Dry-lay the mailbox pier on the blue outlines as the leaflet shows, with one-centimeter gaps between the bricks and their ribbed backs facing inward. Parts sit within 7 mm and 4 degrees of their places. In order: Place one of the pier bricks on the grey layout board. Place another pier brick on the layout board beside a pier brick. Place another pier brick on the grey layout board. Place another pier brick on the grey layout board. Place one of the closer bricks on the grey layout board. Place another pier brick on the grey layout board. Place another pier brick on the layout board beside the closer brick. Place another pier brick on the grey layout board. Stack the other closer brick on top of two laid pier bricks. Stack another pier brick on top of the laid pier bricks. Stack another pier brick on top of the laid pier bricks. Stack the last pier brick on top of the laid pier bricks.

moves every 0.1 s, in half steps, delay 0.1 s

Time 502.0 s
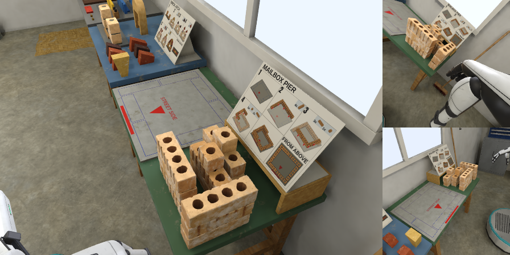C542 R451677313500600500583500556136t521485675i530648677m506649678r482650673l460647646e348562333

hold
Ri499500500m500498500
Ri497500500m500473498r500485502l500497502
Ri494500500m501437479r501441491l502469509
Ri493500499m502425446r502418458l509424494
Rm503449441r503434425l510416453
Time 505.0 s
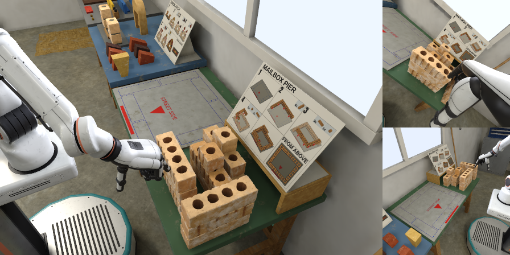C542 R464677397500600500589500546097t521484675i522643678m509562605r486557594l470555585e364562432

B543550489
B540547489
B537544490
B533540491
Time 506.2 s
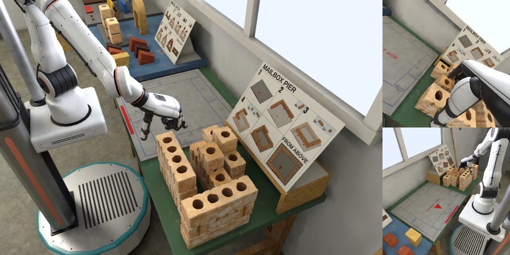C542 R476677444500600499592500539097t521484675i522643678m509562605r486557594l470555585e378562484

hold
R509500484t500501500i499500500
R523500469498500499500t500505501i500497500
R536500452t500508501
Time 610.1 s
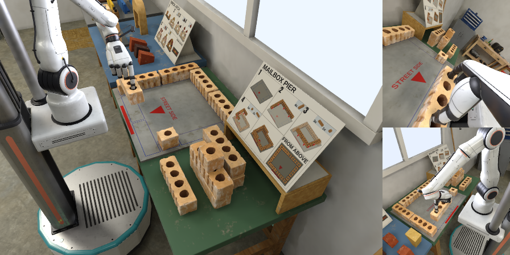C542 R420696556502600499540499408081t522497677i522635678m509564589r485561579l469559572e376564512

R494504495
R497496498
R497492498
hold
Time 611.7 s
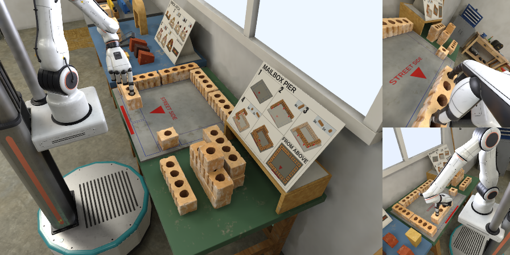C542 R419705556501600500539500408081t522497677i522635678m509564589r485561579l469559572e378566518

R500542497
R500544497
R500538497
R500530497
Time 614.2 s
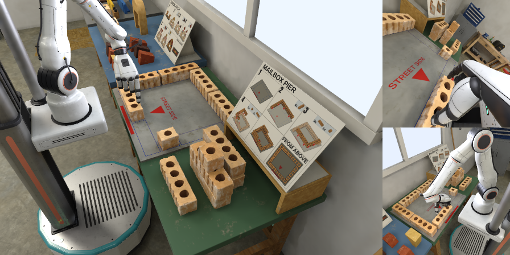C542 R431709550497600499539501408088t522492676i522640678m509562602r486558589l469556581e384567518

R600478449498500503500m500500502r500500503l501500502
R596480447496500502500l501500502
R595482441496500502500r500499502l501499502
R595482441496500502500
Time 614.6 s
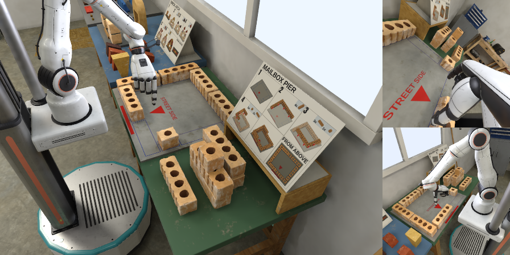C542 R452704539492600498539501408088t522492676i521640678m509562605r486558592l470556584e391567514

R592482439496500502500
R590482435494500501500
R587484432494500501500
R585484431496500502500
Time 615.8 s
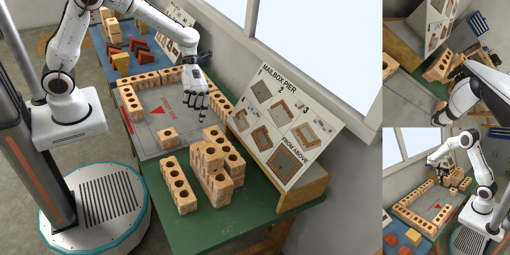C542 R507693492481598493540501408088t522492676i521640678m509562605r486557594l470555585e417576502

R568488411496498502500
R565490409496500502500
R559494409496500502500
R554500413496500502500
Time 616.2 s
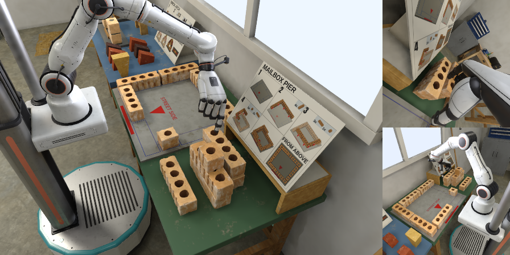C542 R521691472477597491540501408088t522492676i521640678m509562605r486557594l470555585e427583496

R545506422
R537514433496498499500
R528518446496498499500
R517522467
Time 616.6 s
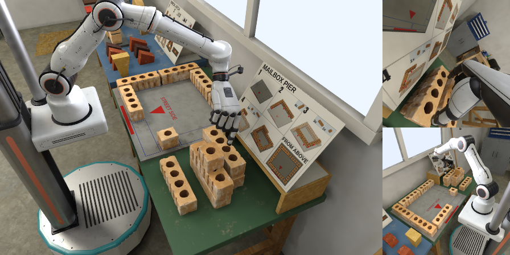C542 R531693456475596489540500409088t522492676i521640678m509562605r486557594l470555585e434590491

R507520483498500499500
R502514494
R501508498
R500502500
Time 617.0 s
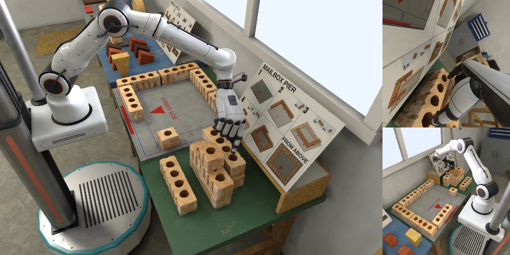C542 R533697453475596489540500408088t522492676i521640678m509562605r486557594l470555585e436592490

hold
hold
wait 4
R496496502
hold
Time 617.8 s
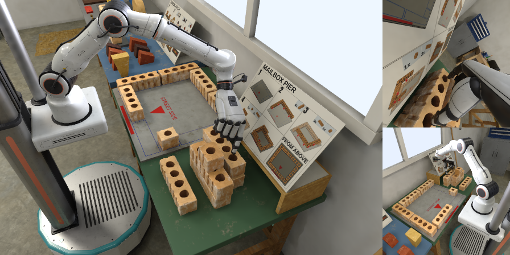C542 R533697453475596488540499409088t522492676i521640678m509562605r486557594l470555585e436592490

hold
hold
R497518500t499504500i500497500
R498534499t499506500i500495500
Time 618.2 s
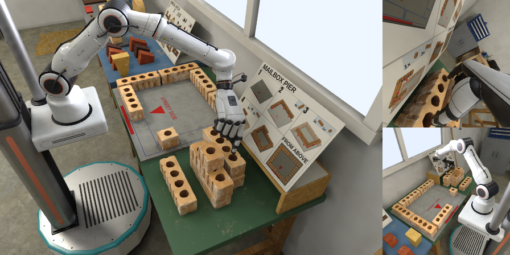C542 R533699453475596488540499409086t522493676i521639678m509562605r486557594l470555585e436592490

R498534499t500505500i500495500
R497522500t500506501i500495501m500500499r500500499l500500499
R497516500501500498500t500501500i500499500m500500501r500500501l500501500
R497518500m500500501
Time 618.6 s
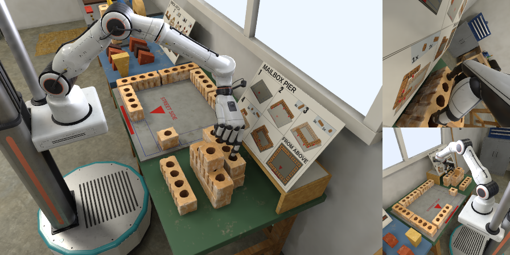C542 R533704453476596488540499409081t520497676i521637678m509562605r486557593l470555584e438594490

R497520500i501499500l501500500
R497514500t501508501i500494501m500500498r500500498l501500498
R497506500m500499495r500500496l501500496
Rt501506501i500495501r500500496
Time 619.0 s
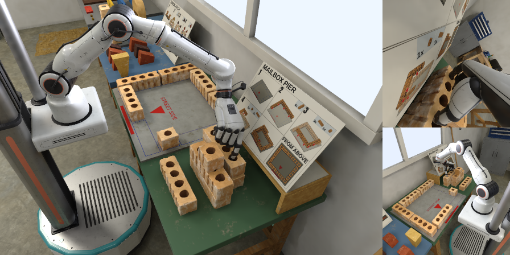C542 R533707453475596489540500409081t520497676i521637678m509562603r486557592l470556583e439596490

Rt501504501i501496501m500500495r500500496l500500497
Ri501497501m500501497r500501497l500501498
Rt501506501i501495501m500501500r500501499l500501500
Rt501514501i501486502m500500501r500501499l501500500
Rt501524502i501476503m500500498r500501497l500500498
Rt502530501i502470502m500500496r500501496l500501497
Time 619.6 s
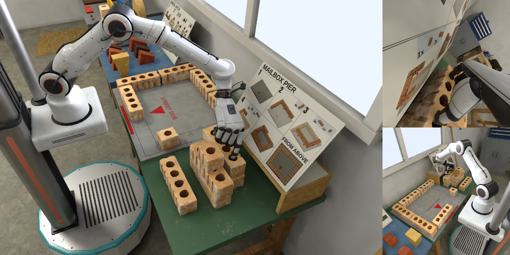C542 R533707453476596489540500408081t521497676i521637678m509562600r486558588l470557580e439596490

Rm500500496r500501496l500501497
Rt502530501m500500496r500501496l501501497
Ri501471502m500500496r499501496l500501497
Rm500500496l500501497
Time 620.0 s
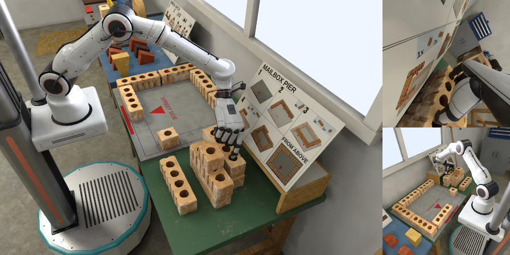C542 R533707453476596489540499408080t521498676i521636678m509562594r486559583l470558575e439596490

Rm500501497r499502498
R497500500
R497496500m500501498r500502499
R497490500
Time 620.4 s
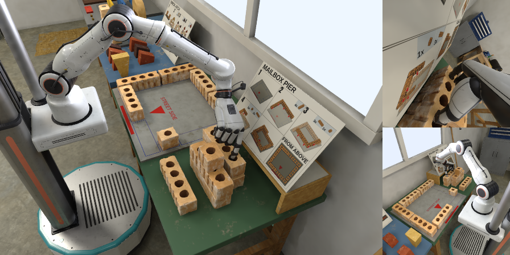C542 R533707453475596489540500409080t521498676i521636678m509563590r485561580l469559573e439596490

R497482500
R497474500
R500460500
R503444500t498530500
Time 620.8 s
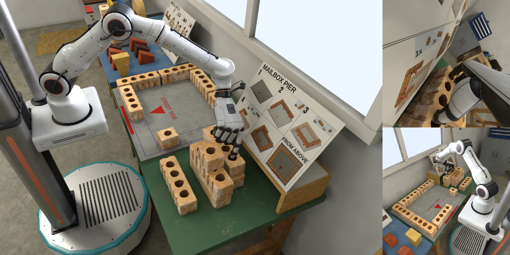C542 R532705453475596489540500409081t524498677i522636678m509564589r486561580l469559573e438594490

R502432501t499531501
R500418503
R500410503
R499406502
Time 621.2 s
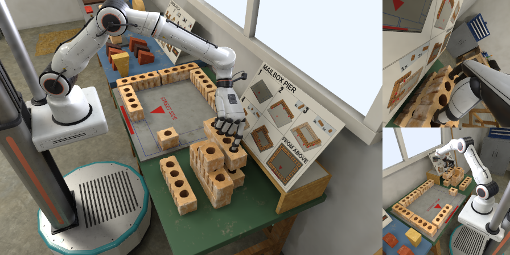C542 R533691453476596489540500408080t524498677i522636678m509564589r486561580l469559573e434589490

R492402504
R484396508
R464396518
R444406528
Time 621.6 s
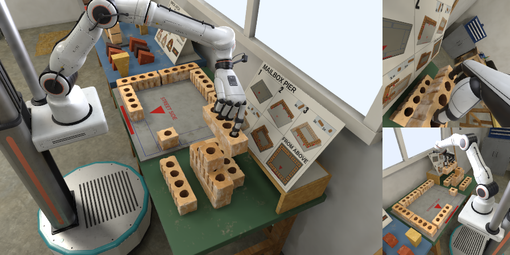C542 R529671455476596489540499409080t525498677i522636678m509564589r486561580l469559573e425581491

R423432540
R408458547500502503500
R399490550
R401512546
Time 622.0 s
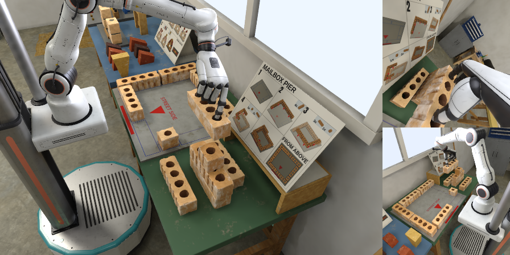C542 R510663464476597489540499408080t524498677i522636678m509564589r486561580l469559573e408570494

R403526548
R406534547
R407538546
R407540546
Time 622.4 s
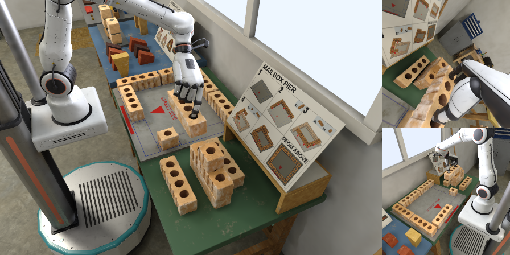C542 R489672475476596489540499408080t524498677i522636678m509564589r486561580l469559573e394565495

R410538545
R410538545
R411538544
R416538540500502503500
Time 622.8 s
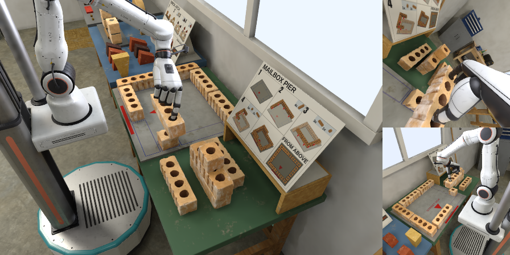C542 R470683485476596489540499408080t524498677i522636678m509564589r486561580l469559573e385563496

R420536538
R427532535502502504500
R437526531
R447524525
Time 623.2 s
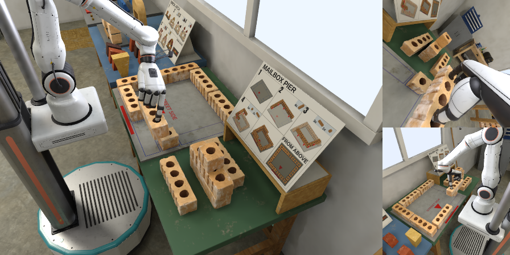C542 R454692493476596489539499408080t524498677i522636678m509564589r486561580l469559573e380562496

R456520520
R460518518
R473512513
R484508508
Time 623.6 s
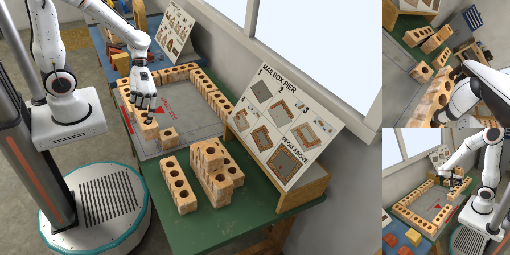C542 R446697497475596489539500408080t524498677i522636678m509564589r486561580l469559573e379562497

R492502504
R494496501
hold
hold
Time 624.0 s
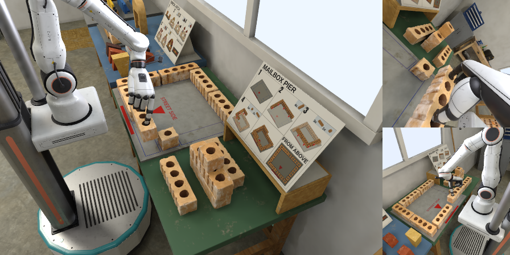C542 R444699497474596490539500408080t524498677i522636678m509564589r486561580l469559573e380562498

hold
hold
hold
R501490498
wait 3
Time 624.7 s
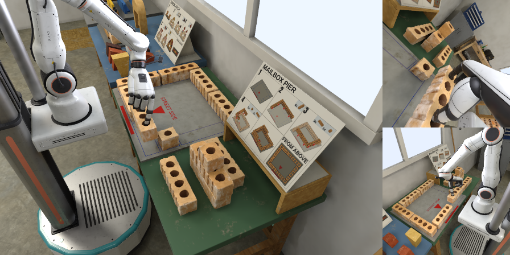C542 R445699497474596490539501408080t525498677i522636678m509564589r486561580l469559573e380562498

R500504500499498502500
R502518501496496502500
R502534501
R500540500
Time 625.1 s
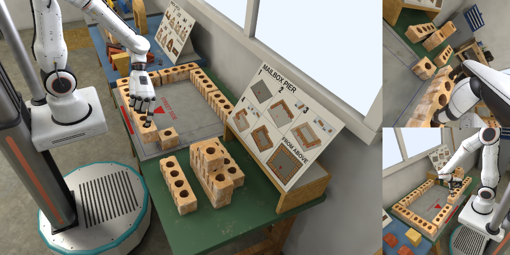C542 R445705497473596487541499409080t525498677i522636678m509564589r486561580l469559573e386563501

R498546499
R498544499
R500540500
R500534500
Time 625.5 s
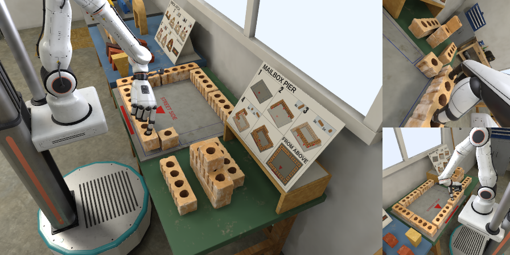C542 R445717497473595487541499409080t525498677i522636678m509564589r486561580l469559573e396567507

R500520500
R498508499
R498500499
R498500499
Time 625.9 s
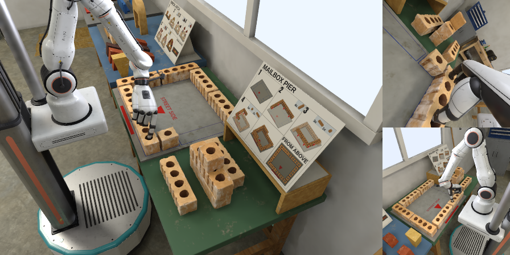C542 R445721497473596488540500409080t524498677i522636678m509564589r486561580l469559573e400568508

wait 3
R495506496t500515501i500485502
R495504496t499500500i500499500
Rt500499500i500501500
R496502499t500499500i500501500
Rt500499500i500502500
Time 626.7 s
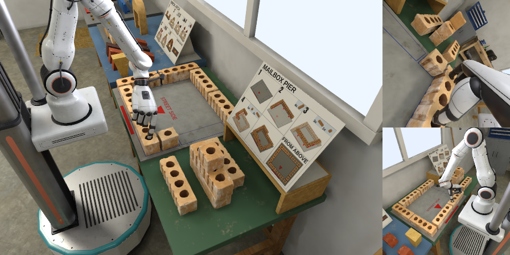C542 R445722497474596488540500409084t523495676i521639678m509564589r486561580l469559573e400569509

R500498500500500500500t500498500i500502500
Ri500501501
R498496499m500500501r500500501l500500501
R498480499t499499500m500499507r500500504l501498505
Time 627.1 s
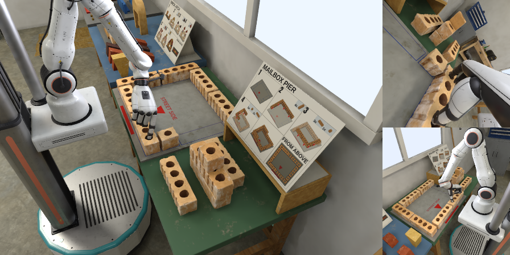C542 R445721497474596488540499409088t523493676i521642678m509564589r486561580l469559573e400569509

R501460496i500498500l501498505
R509444482501500498500m500499505r500499502
R520438463502500497500m500499506r500499503l501499503
R535454436502500494500t499500500m500499507r500497507l501499505
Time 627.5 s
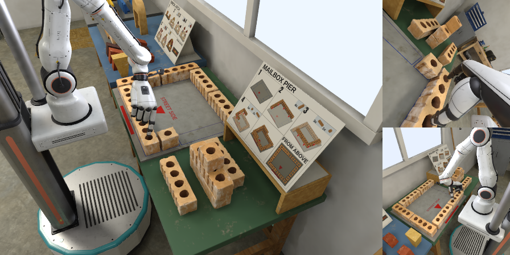C542 R447710493475596489541500409087t522492676i521640678m509562598r486560585l469557578e390564502

R546474414503500492500m500500506r500497505l501499505
R550488405504502491500m500501504r500498505
R551494401504502488500r500500503l500500502
R550502402501500488500m500500502r500500503
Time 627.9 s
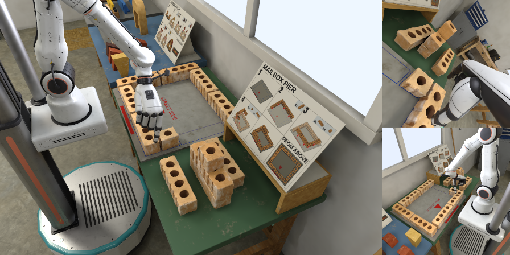C542 R458707474481598494540502408087t522492676i521640678m509562604r486557592l470556584e387563495

R551504404499500487500
R550506405499500487500
R551508404501500486500
R551508404501500486500
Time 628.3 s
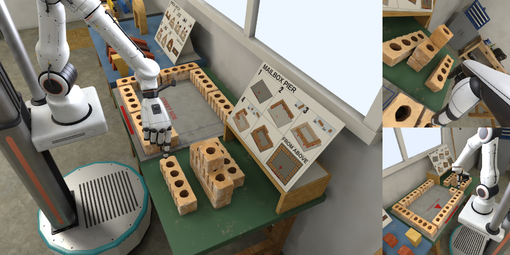C542 R469709453488599497540502408087t522492676i521640678m509562605r486557594l469556584e393564489

R550508405501502488500
R547510413501502488500
R541510421499500487500
R534510433500500490500
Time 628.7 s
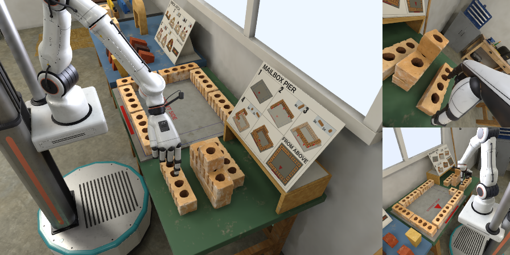C542 R480711434495600500540502408087t522492676i521640678m509562605r486557594l469556584e400568482

R528510446499500492500
R521510461
R512510477498502496500
R507508488
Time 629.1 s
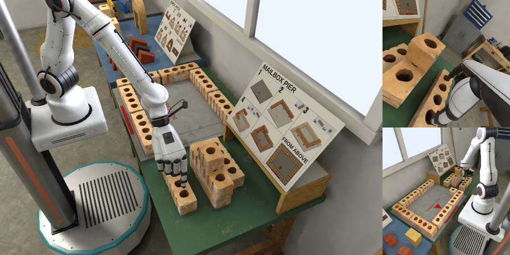C542 R485713425498600500540501408087t522492676i521640678m509562605r486557594l469556584e405570477

R502502494500500497500
R501498498
hold
hold
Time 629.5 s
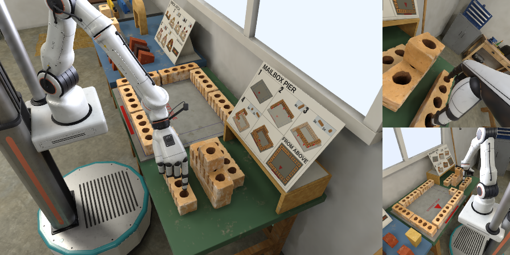C542 R485714424499600500540501408087t522492676i521640678m509562605r486557594l469556584e406571476

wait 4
R499500502
hold
hold
hold
R497516498498502499500t500506501i500496500
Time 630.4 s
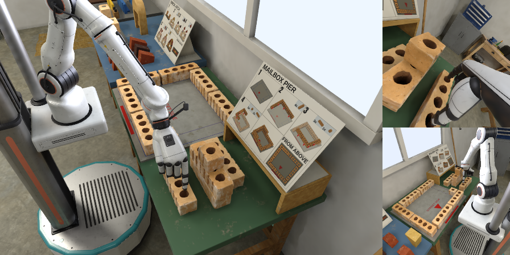C542 R485714424499600500540501408087t522492676i521640678m509562605r486557594l469556584e406571476

R495532496498504499500
R497534498t500504500i500496500
R498524499t500504500i500497500m500500499r500500499
R499518502t499500500i500501500m499500500r499500500
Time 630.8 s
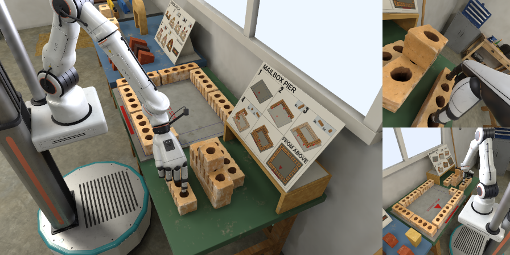C542 R485720423500600500538500408080t522497677i521636678m509562605r486557594l469556584e410573475

R499518502t500504501i500497501
R499516502t500508501i500492501m500500496r500501496l501500497
R497512500t500509501i500490501r501500496l501501496
Rt501511501m501500495r500500496
